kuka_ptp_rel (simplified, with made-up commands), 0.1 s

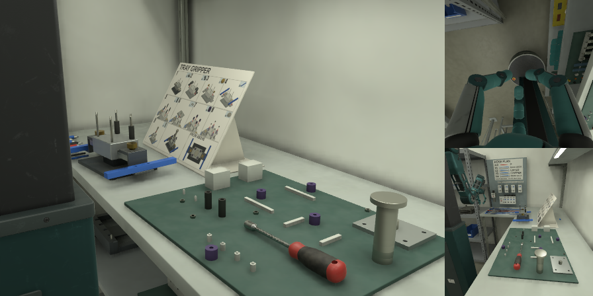R joints 2 9 121 32 -101 141, 434 47 199, 1 0 -100, -61 -79 -1, 28, tips 0 -22 152, 20 11 153, -19 11 152. Torso joints 845. Base. Camera -594 -5 361, 82 -52 -26, -54 -84 0

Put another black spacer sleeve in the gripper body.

PTP_REL {A1 0.00, A2 0.14, A3 -0.30, A4 -0.01, A5 0.09, A6 -0.05}
GRIP(28.7)
SET_base({forward -10.8, left 0.0, turn_left 0.06})
